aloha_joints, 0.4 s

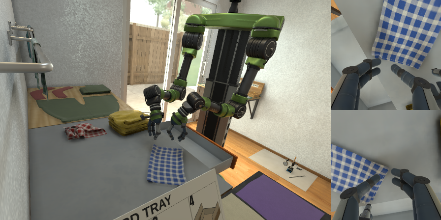R joints -7 14 93 33 -83 126, 577 -107 900, 0 0 -100, -44 -90 0, 24, tips 0 -21 146, 12 20 146, -12 20 146. L joints -24 6 103 15 -72 158, 507 -2 901, -1 0 -100, 69 -72 -1, 21, tips 0 20 145, 12 -19 146, -12 -19 146. Torso joints 678. Base. Camera 1254 396 1382, -78 -52 -36, -59 80 12
[-0.424, 0.099, 1.805, 0.256, -1.253, 2.763, 0.17, 0.000, 0.020, 0.145, 0.012, -0.019, 0.146, -0.012, -0.019, 0.146, -0.115, 0.237, 1.626, 0.575, -1.454, 2.193, 0.19, 0.000, -0.021, 0.146, 0.012, 0.020, 0.146, -0.012, 0.020, 0.146, 0.678, 0.000, 0.000, 0.000]

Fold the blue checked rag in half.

[-0.426, 0.106, 1.794, 0.254, -1.250, 2.764, 0.17, 0.000, 0.020, 0.145, 0.012, -0.019, 0.147, -0.012, -0.019, 0.146, -0.111, 0.241, 1.615, 0.579, -1.453, 2.188, 0.19, 0.000, -0.021, 0.146, 0.012, 0.020, 0.147, -0.012, 0.020, 0.146, 0.678, 0.000, 0.000, 0.000]
